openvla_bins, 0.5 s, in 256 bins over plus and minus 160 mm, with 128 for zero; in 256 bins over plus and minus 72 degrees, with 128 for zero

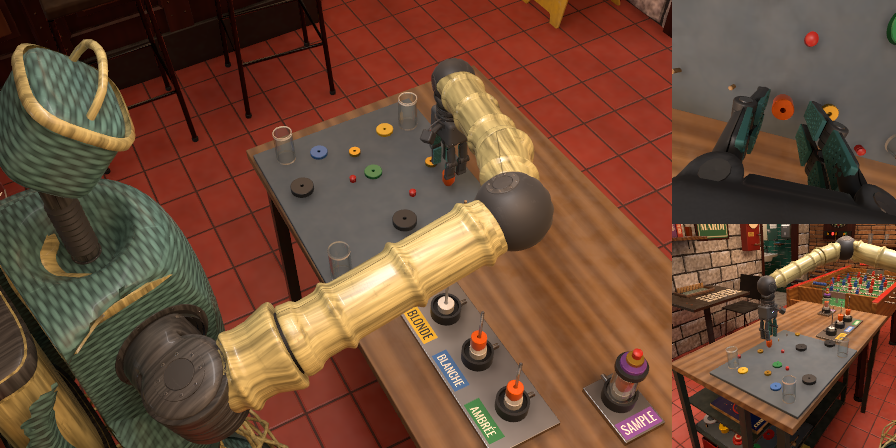R 251 -138 1679, 7 64 76, -43 -67 61, 43. Base. Camera 2124, -7 -65 -76

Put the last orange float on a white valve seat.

130 133 134 128 128 128 98 128 128 128
